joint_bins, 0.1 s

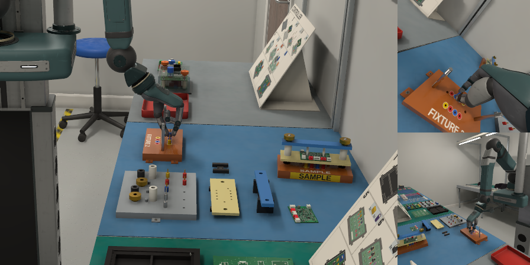R joints -83 45 131 -36 0, 101 454 45, 1 6 -100, 12 99 6, 0, tips 15 38 124, 16 57 126, 7 45 63. Torso joints 748. Base. Camera 1738 320 679, -93 12 -36, 11 99 4

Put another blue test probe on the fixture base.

128 129 128 127 128 0 128 128 128 128 128 128 128 128 128 128 128 128 128
